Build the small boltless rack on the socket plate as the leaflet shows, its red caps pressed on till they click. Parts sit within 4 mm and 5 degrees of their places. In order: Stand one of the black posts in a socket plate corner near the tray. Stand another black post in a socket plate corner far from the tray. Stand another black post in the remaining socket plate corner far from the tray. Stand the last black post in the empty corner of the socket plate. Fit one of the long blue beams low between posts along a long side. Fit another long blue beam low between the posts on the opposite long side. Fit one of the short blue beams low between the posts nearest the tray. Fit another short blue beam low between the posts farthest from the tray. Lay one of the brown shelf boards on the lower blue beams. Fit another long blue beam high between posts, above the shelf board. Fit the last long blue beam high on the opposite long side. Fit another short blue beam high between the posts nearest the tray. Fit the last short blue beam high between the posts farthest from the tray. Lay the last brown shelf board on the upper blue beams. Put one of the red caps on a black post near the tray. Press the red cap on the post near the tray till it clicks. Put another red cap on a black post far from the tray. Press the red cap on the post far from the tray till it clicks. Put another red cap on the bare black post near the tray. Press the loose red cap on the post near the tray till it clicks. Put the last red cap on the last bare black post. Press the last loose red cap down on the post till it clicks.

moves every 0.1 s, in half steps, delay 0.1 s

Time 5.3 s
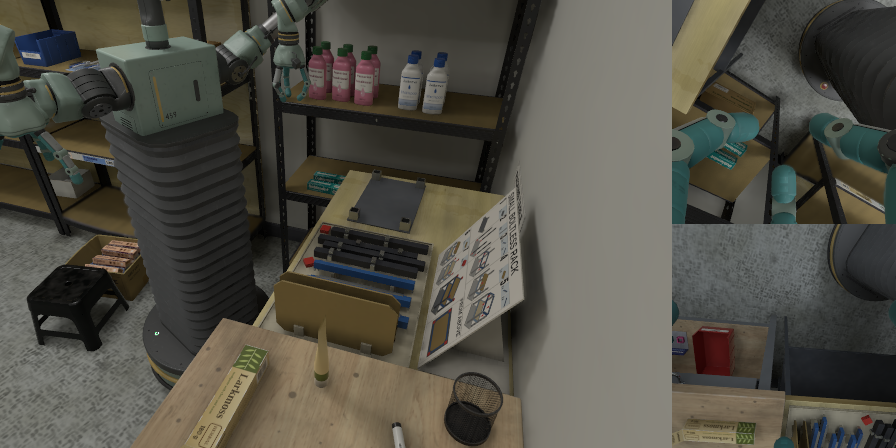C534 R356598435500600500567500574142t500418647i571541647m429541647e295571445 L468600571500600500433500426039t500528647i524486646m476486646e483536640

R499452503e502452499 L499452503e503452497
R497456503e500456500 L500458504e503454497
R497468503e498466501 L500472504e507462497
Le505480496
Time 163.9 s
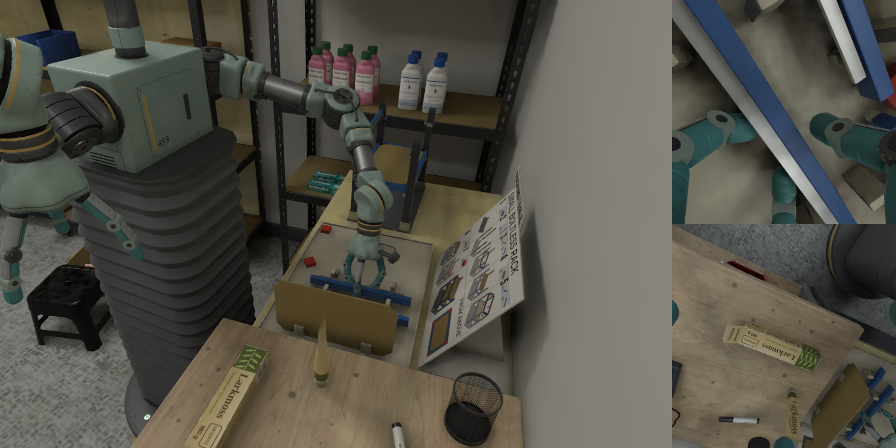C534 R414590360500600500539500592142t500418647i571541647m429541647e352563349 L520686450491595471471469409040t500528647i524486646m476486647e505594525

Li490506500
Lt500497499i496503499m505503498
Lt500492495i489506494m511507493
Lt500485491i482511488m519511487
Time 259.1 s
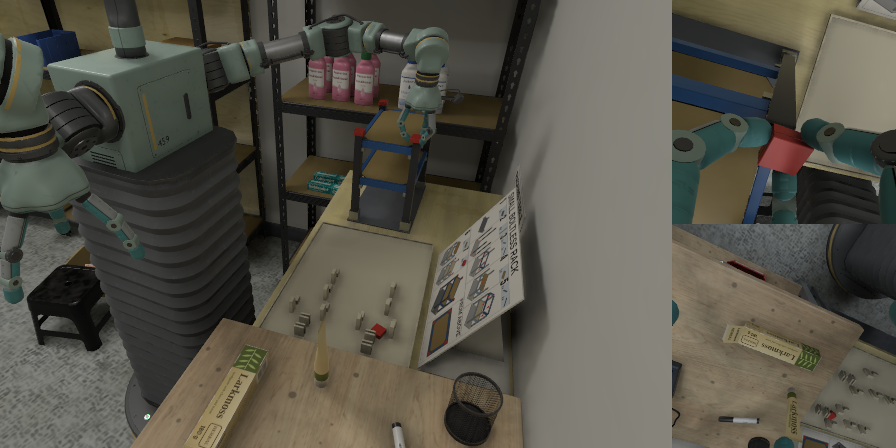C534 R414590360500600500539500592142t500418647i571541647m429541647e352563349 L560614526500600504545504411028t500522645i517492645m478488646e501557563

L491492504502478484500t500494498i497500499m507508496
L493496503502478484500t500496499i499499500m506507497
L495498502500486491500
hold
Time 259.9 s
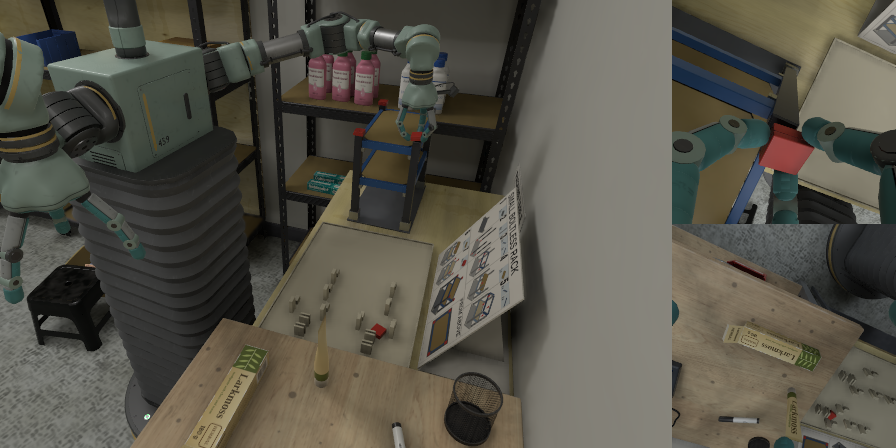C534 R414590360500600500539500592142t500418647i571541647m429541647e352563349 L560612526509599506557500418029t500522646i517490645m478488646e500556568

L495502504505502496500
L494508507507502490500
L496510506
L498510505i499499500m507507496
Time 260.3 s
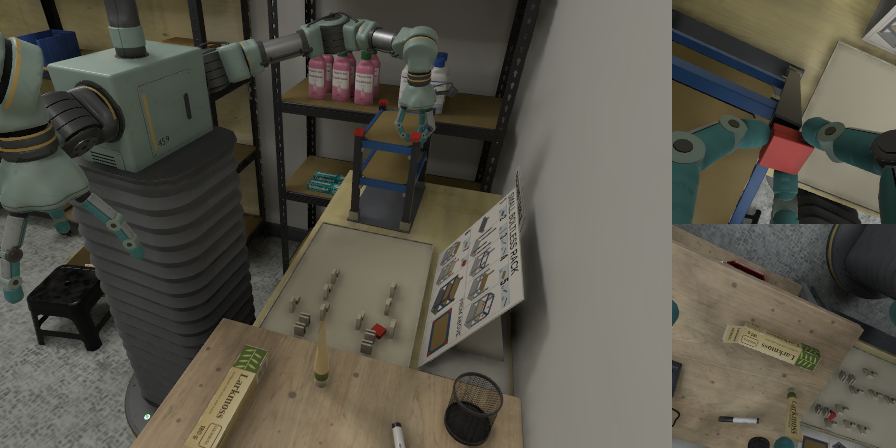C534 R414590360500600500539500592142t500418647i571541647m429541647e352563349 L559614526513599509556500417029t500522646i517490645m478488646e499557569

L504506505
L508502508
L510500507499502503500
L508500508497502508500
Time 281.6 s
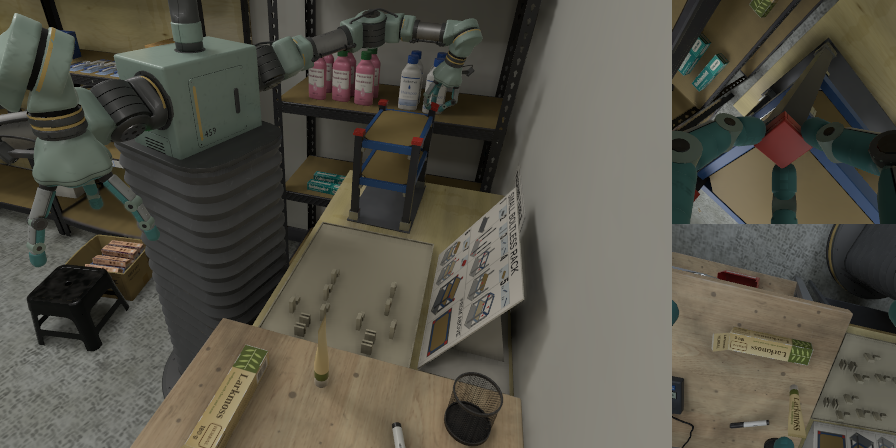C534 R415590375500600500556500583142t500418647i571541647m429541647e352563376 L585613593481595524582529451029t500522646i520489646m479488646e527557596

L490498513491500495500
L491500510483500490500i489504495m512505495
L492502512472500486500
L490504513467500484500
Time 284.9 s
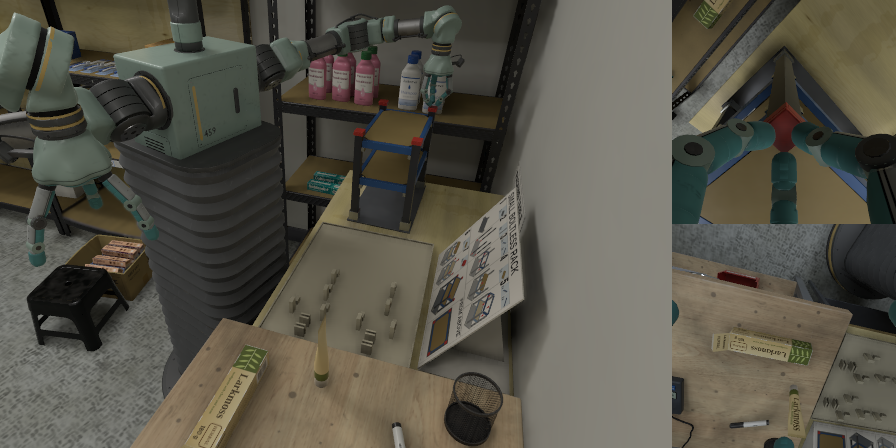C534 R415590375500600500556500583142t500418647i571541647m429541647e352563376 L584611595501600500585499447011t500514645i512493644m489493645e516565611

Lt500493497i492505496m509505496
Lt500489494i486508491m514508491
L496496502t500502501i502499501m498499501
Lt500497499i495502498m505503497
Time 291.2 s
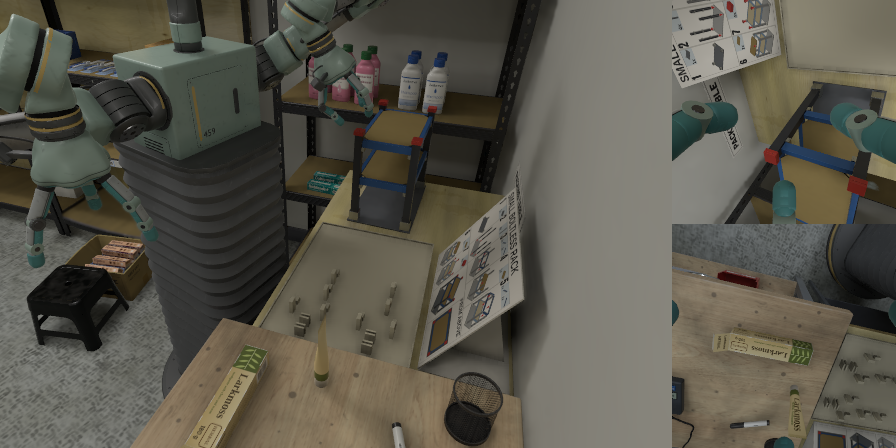C534 R414590375500600500556500583142t500418647i571541647m429541647e352563376 L514583487549587501414549487070t500543646i537479647m463479647e525522543

done
